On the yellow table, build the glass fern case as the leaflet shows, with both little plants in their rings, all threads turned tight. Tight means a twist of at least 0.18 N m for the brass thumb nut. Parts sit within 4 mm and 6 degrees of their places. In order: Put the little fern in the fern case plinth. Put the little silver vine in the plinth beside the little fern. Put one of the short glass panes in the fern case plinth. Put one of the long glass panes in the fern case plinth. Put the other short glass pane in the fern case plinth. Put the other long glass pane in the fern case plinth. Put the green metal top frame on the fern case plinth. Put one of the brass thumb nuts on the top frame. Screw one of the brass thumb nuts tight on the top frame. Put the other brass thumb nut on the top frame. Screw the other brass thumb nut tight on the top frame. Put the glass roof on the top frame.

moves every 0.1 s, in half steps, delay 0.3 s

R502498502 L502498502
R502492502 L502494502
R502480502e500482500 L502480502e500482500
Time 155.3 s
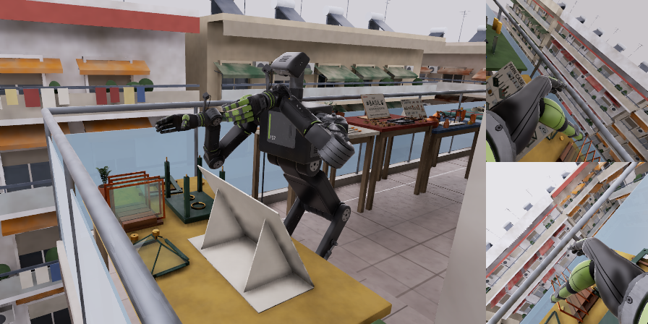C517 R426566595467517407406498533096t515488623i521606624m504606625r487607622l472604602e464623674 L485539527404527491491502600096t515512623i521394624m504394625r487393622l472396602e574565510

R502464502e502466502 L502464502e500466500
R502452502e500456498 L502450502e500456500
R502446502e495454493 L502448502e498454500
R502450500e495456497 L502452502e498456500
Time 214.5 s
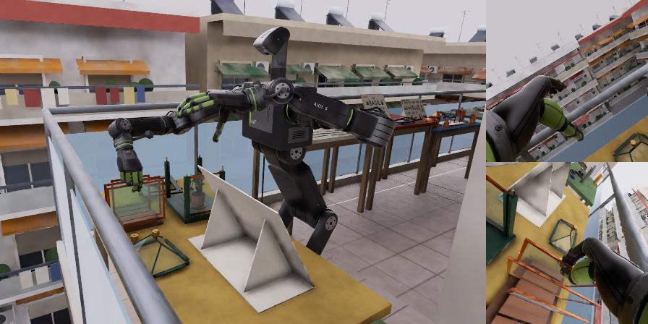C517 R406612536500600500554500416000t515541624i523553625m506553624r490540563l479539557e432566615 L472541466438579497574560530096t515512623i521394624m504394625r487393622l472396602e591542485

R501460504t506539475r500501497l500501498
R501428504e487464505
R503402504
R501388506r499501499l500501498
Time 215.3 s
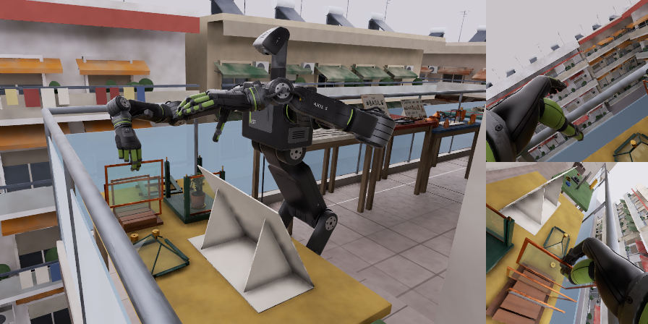C517 R406590536499600500554500416000t515542623i523553625m507553624r490541557l478541552e429557616 L472541467438579497574560530096t515512623i521394624m504394625r487393622l472396602e591542485

R505390517500530500500
R510396520500536500500e488458523
R515406524502538500500e489458529
R519418527502538500500
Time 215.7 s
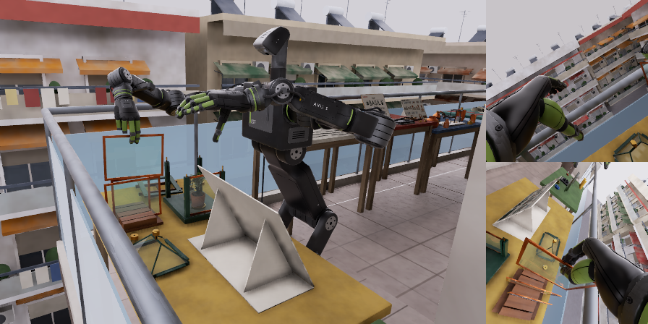C517 R406566537499600500544500410000t516542623i524553625m507553624r490542556l478542551e427546616 L472541466438579497574560530096t515512623i521394624m504394625r487393622l472396602e591542485

R524434528500538498500
R527446532500538498500
R529460535500536500500
R532472537502538500500
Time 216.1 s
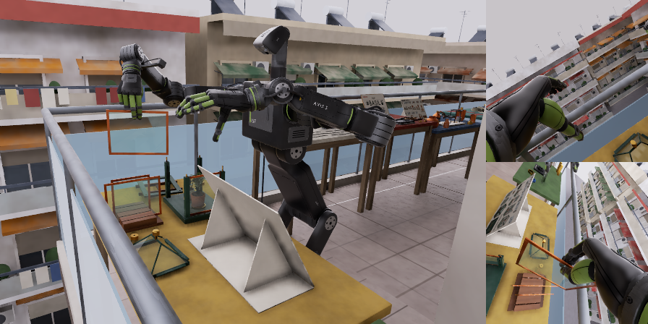C517 R410546541499600501517501401000t516542623i524553625m507553624r490542556l478542551e425538623 L472541467438579497574560530096t515512623i521394624m504394625r487393622l472396602e591542485

R534484536502538498500
R536492538500536498500
R536504540500536500500
R536512540502538500500
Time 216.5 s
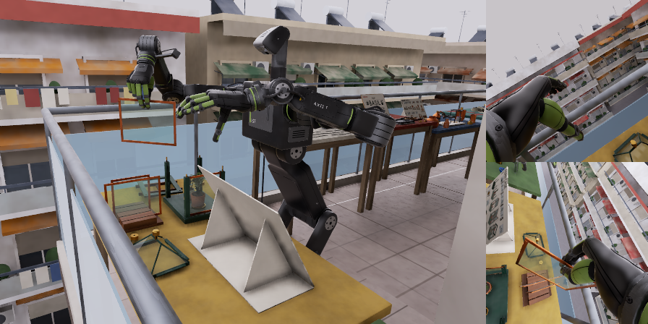C517 R416539548500600501488501401000t516542623i524553625m507553624r490542556l478542551e422536630 L472541467438579497574560530096t515512623i521394624m504394625r487393622l472396602e591542485

R536520540502538498500
R536528540502538498500
R534532538502538500500e497502525
R531534535502538500500e496486533
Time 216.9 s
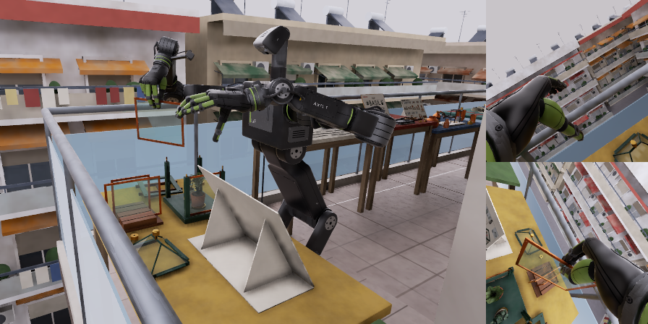C517 R424541556500600501460501408000t516542623i524553626m507553624r490542556l478542551e421537637 L472541467438579497574560530096t515512623i521394624m504394625r487393622l472396602e591542485

R527538533502538498500e498476533
R523538532500536498500e500482522
R518540529500536500500e501480516
R512536522502534500500e502472510
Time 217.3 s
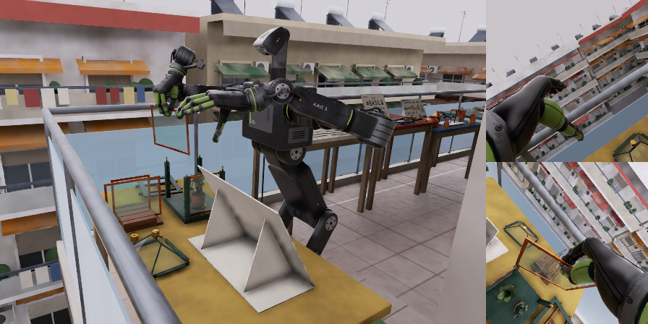C517 R431549564501600501436501423000t516542623i524553626m507553624r490542556l478542551e420537644 L472541466438579497574560530096t515512623i521394624m504394625r487393622l472396602e591543485

R505526517502528500500e503472506
R502514512500518500500e503480504
R501504506e500494502
Re500498500
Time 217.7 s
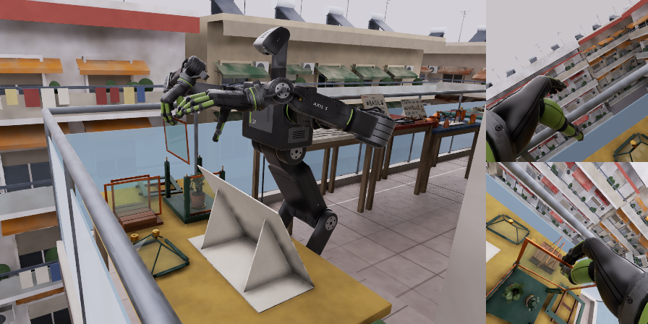C517 R435558569502600501418502443000t516542623i524553626m507553624r490542556l478542551e421532648 L472541467438579497574560530096t515512623i521394624m504394625r487393622l472396602e591542485

hold
hold
R498510502500498498500
R498526502t506538476m498480487r500501499
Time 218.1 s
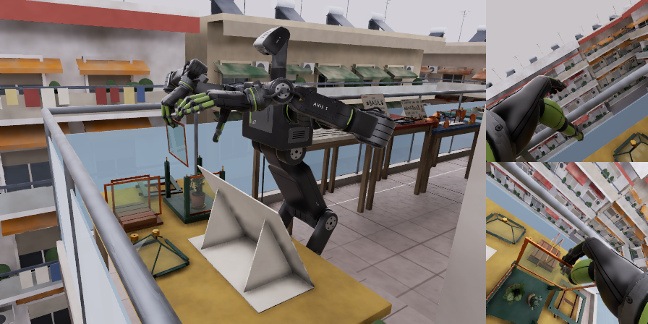C517 R435560569502600500415502447000t516542623i524553626m507553624r490542556l478542551e421530649 L472541466438579497574560530096t515512623i521394624m504394625r487393622l472396602e591542485

R498532502
R498530502
R494520499
R491510498
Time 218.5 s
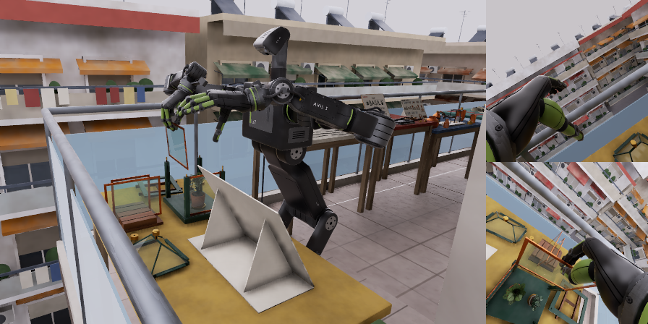C517 R435563569502600500416502446000t516542623i524553626m506553624r490542556l478542551e421532649 L472541466438579497574560530096t515512623i521394624m504394625r487393622l472396602e591542485

R494500499
hold
R501496504
hold
